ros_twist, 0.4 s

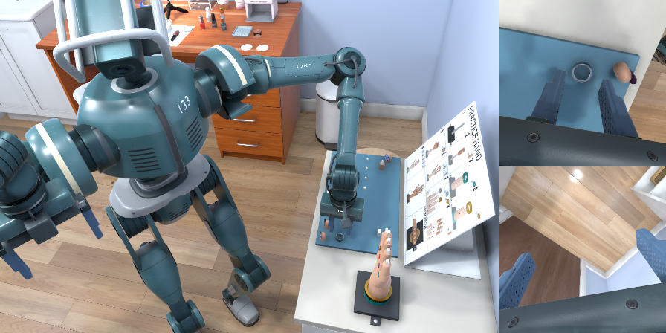R 306 -282 490, 0 0 -100, 0 100 0, 110. L 354 333 55, 1 -1 -100, -80 -60 0, 37. Base. Camera 837 -217 1036, -61 36 -70, 59 80 -10

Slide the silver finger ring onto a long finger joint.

right_twist: {linear: {x: 0.000, y: 0.000, z: 0.000}, angular: {x: 0.00, y: 0.00, z: 0.00}}
right_gripper: {position: 0.110}
left_twist: {linear: {x: -0.003, y: -0.001, z: -0.009}, angular: {x: 0.01, y: 0.01, z: 0.00}}
left_gripper: {position: 0.037}
cmd_vel: {linear: {x: 0.000, y: 0.000}, angular: {z: 0.000}}
